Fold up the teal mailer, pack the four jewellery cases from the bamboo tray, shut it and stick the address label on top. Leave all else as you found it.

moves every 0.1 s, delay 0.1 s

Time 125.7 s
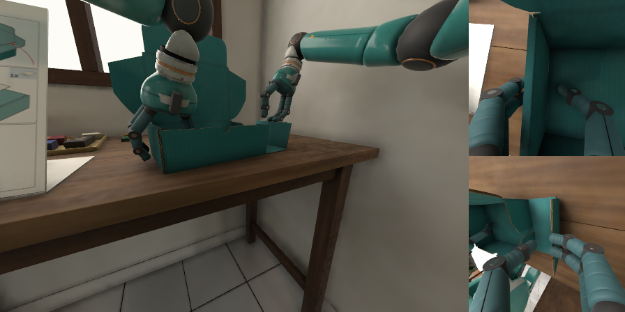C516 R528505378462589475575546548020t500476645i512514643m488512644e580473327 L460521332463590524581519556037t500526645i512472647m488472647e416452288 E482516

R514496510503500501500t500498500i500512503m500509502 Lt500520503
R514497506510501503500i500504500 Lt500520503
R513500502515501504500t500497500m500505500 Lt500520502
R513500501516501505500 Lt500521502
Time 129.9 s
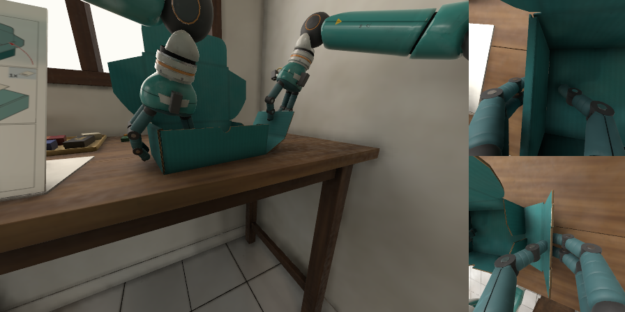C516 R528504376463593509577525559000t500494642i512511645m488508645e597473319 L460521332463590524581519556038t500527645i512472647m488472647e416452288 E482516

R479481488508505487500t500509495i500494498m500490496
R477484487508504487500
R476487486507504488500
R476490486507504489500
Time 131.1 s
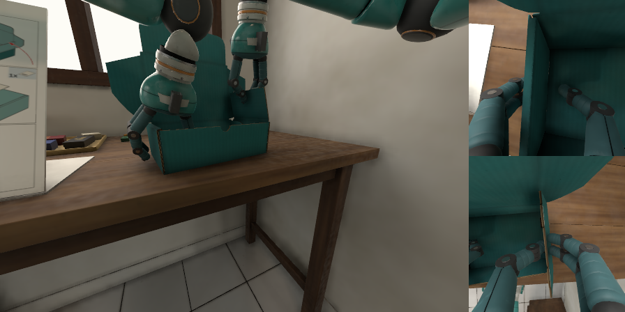C516 R507492362497595532586486550000t500493643i512509645m488510646e577462328 L460521332463590524581519556038t500527645i512472647m488472647e415452288 E482516

R500501502t500509496i500499500m500490497
R501501502499499502500t500503499m500497499
R502499503498499504500t500499500i500501500m500501500
R506493505496498507500t500498500i500502500m500502500
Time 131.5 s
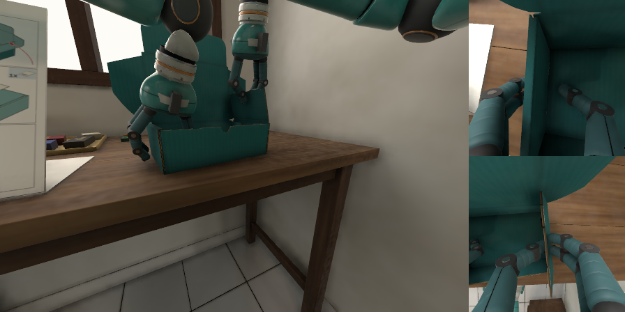C516 R508492363495595531585488551000t500493644i512510645m488511647e578462328 L460521332463590524581519556038t500527645i512472647m488472647e416452288 E482516

R510487508494496511500t500501499i500499499m500498499
R517486513495495514500t500500499i500501500m500499499
R524488518495495515500t500497500i500503500m500502499
R530493524495495515500t500485501i500514501m500513499 Lt500520503
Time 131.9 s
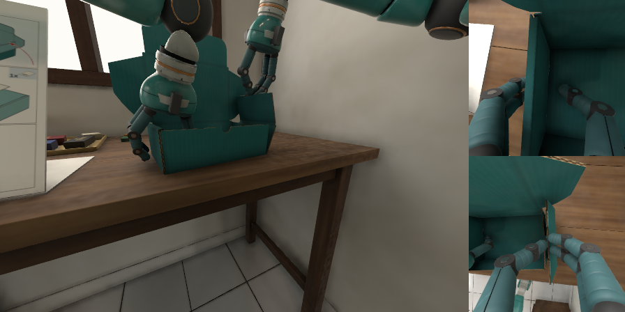C516 R513487366477594524583506556002t500492643i512510645m488512646e586462325 L460521332463590524581518556038t500527645i512472647m488472647e416452288 E482516

R534498528495495515500t500484502m500513500
R536504532495495515500t500487501i500510501
R534509532494494513500t500493501i500505501
R526516527495495510500
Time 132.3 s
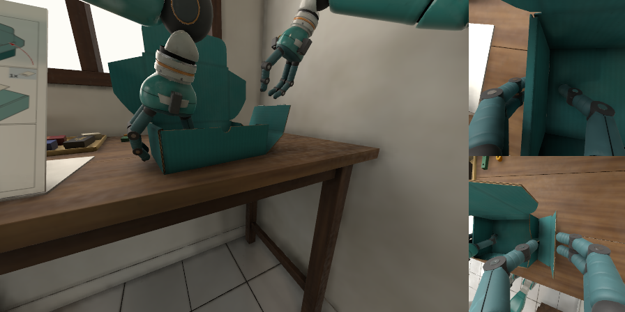C516 R527486378455588514574528561031t500476645i512523646m488524646e597465319 L460521332463590524581518556038t500527645i512472647m488472647e415452288 E482516

R518520520496497507500
R515521518497498505500i500501500
R513522517497498505500
R506530513497497506500
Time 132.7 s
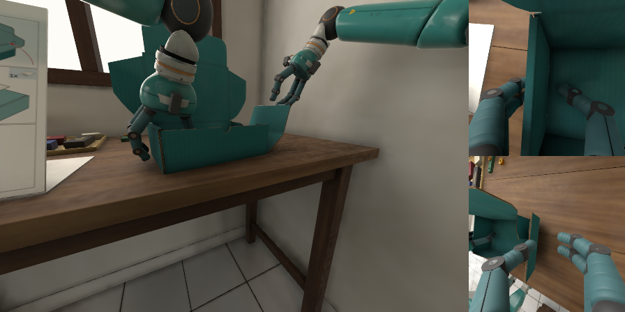C516 R536493386445583507567540563034t500474645i512525646m488525646e598470319 L460521332463590524581518556038t500527645i512472647m488472647e415452288 E482516

R498537508497497506500
R495536506497497506500
R496528505498498505500
R498517503 Lt500519503
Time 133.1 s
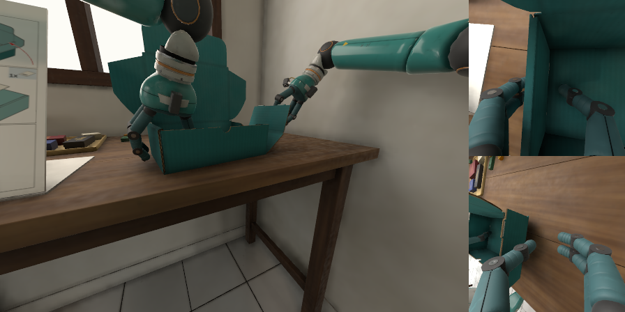C516 R535507389437578500560548564034t500474645i512525646m488525646e595477320 L460521332463590524581519556038t500527645i512472647m488472647e415452288 E482516

R499506502
hold
R500501501499500500500
hold
hold
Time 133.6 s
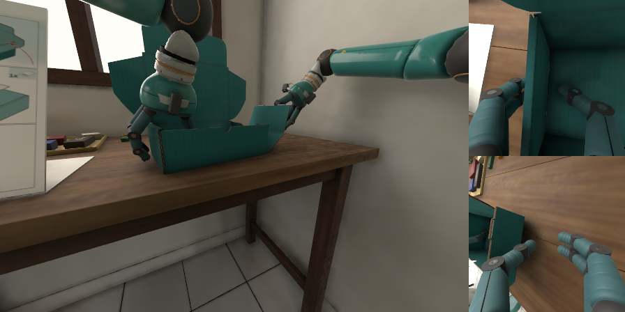C516 R535510389436577500559549564034t500474645i512525646m488525646e595479320 L460521332463590524581519556038t500527644i512472647m488472647e416452288 E482516

hold
R499501502e498505500
Re496511500
R500502502500500500500e494515501
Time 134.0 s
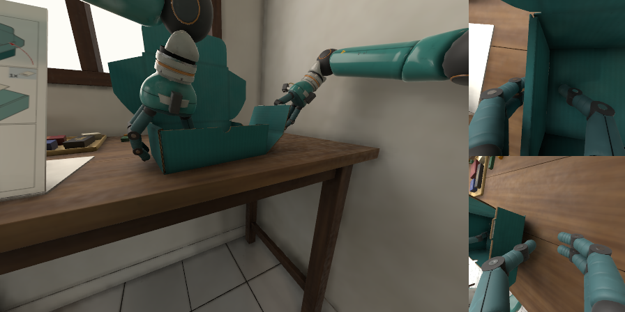C516 R535510389436577499559550564034t500474645i512525646m488525646e594480320 L460521332463590524581518556038t500527644i512472647m488472647e416452288 E482516

Re493515501
R501501502e492514502
Re491514502
Lt500519503
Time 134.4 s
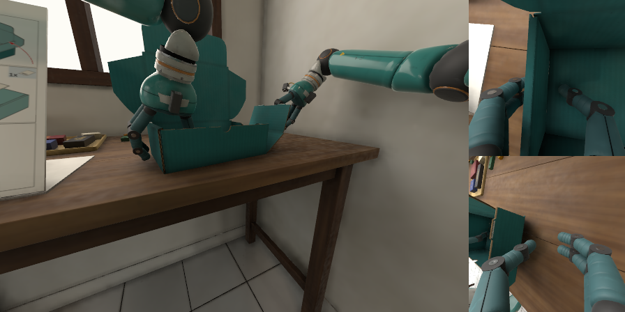C516 R535509389436577499559550564034t500474645i512525646m488525646e591486321 L460520332463590524581518556038t500527644i512472647m488472647e415452288 E482516

hold
hold
R492501496500499501500
R484501491499499503500e499510497
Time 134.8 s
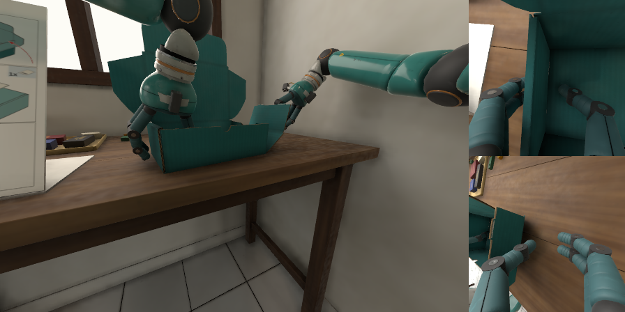C516 R535509389436577499559550564034t500474645i512525646m488525646e590488321 L460520332463590524581518556038t500527644i512472647m488472647e415452288 E482516

R479501488498498505500
R477499488498497507500 Lt500518503
R475497487498497507500
R475495487498497507500t500499500
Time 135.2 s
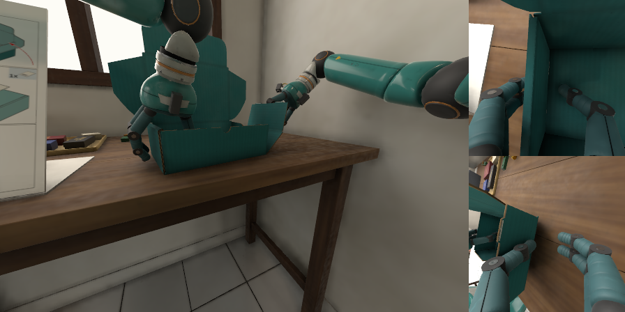C516 R525509383430571495553555565034t500474645i512525646m488525646e589493320 L460521332463590524581519556038t500527644i512472647m488472647e416452288 E482516

R476495487499497505500
R477495487500498503500
R477495488501500503500
R477496489503500503500
